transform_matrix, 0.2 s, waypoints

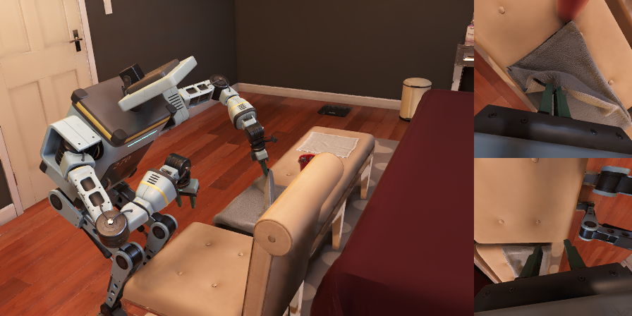R 399 -29 682, -13 31 -94, -96 -29 3, 43. L 481 494 598, 18 15 -97, 63 -77 0, 5. Camera 1292 -1218 1546, -44 79 -42, 88 47 -4
right matrix: 0.263 -0.957 -0.126 0.399 -0.907 -0.289 0.306 -0.029 -0.329 0.034 -0.944 0.682; gripper: 0.043
left matrix: 0.753 0.634 0.178 0.481 0.616 -0.773 0.151 0.494 0.234 -0.004 -0.972 0.598; gripper: 0.005

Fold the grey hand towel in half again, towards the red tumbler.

right matrix: 0.263 -0.957 -0.127 0.400 -0.907 -0.290 0.306 -0.029 -0.329 0.034 -0.944 0.682
left matrix: 0.710 0.667 0.227 0.520 0.635 -0.745 0.203 0.521 0.305 0.000 -0.952 0.582
